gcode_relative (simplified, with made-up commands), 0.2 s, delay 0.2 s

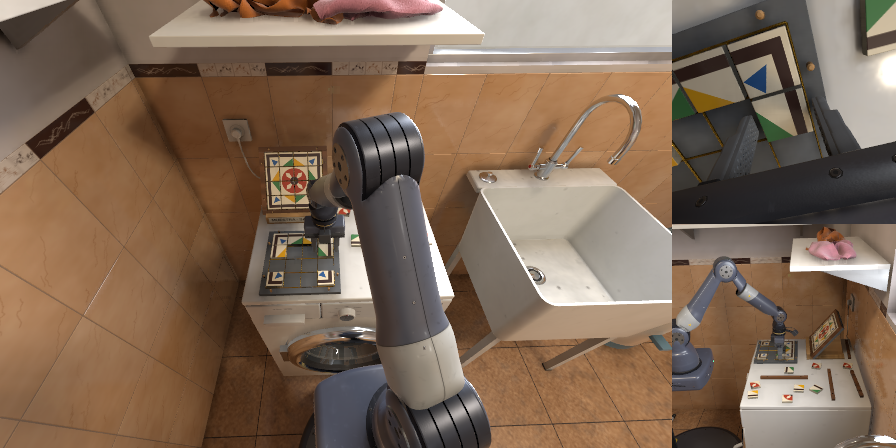R 524 120 37, 0 0 -100, -8 -100 0, 53. Base. Camera 20 145 711, 66 -7 -75, -11 -99 0

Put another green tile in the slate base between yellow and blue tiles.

G91 G1 X24.1 Y-42.6 Z4.2 A0.0 B-0.1 C-6.1 S56.0
